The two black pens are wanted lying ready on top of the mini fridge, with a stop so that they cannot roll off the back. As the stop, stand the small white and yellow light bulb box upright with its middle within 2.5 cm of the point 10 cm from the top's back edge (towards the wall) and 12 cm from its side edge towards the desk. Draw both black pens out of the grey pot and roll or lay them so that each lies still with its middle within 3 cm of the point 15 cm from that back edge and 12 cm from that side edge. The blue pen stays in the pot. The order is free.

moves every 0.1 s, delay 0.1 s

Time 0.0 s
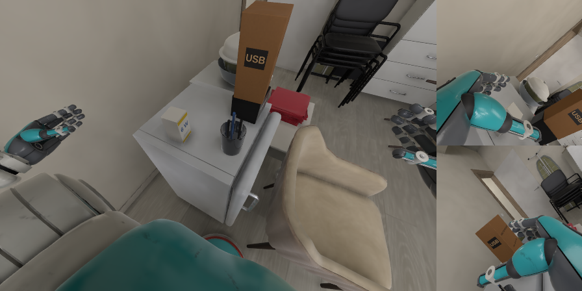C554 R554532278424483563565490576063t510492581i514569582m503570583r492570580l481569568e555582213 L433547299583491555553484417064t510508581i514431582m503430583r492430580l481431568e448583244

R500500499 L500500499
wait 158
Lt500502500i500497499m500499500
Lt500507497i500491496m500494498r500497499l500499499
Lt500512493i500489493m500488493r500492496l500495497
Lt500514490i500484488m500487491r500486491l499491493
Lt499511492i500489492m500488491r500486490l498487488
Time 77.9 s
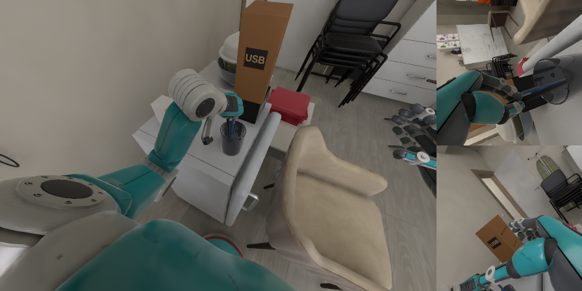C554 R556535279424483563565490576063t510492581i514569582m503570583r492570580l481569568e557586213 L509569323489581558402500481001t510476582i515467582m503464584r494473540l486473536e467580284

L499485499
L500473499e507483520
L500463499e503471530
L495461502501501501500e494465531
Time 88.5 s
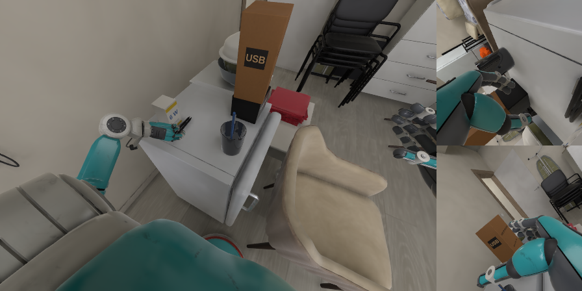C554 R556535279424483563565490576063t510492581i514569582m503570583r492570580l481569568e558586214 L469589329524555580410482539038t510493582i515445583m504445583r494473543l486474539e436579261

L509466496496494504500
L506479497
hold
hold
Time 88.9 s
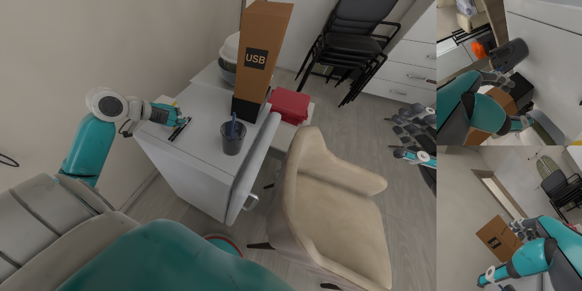C554 R556535279424483563565490576063t510492581i514569582m503570583r492570580l481569568e558586214 L472576328514560579408479532040t510494582i515444583m504444583r494473543l486474539e433574267

hold
hold
hold
hold
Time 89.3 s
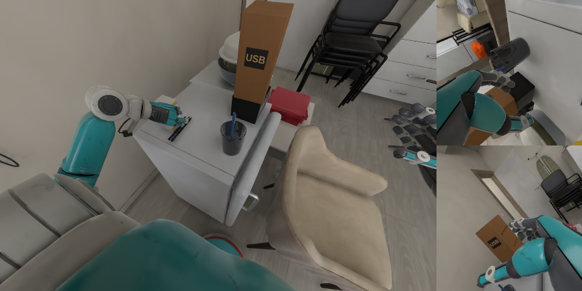C554 R556535279424483563565490576063t510492581i514569582m503570583r492570580l481569568e558586213 L473576328514560579408479532040t510494582i515444583m504444583r494473543l486474539e433574267

hold
hold
hold
hold
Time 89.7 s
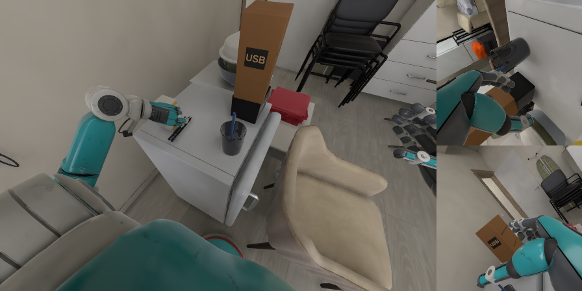C554 R556535279424483563565490576063t510492581i514569582m503570583r492570580l481569568e558586214 L473576328514560579408479532040t510494582i515444583m504444583r494473543l486474539e433574267

hold
hold
hold
hold
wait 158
done
